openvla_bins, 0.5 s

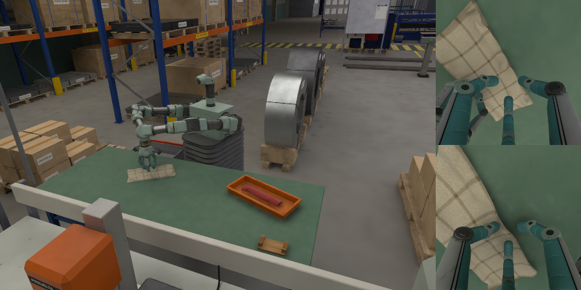R -444 140 1939, 3 90 43, 71 -32 62, 36, tips 0 -25 146, 22 13 147, -23 13 146. L -421 137 1803, 3 90 43, 23 41 -88, 40, tips 0 28 146, 24 -14 146, -25 -14 146. Base. Camera 1814, -3 -90 -43

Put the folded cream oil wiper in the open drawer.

128 129 126 128 128 128 40 128 134 128 123 124 128 131 126 129 129 132 130 128 128 128 72 128 128 128 128 128 128 128 128 128 128 128 128
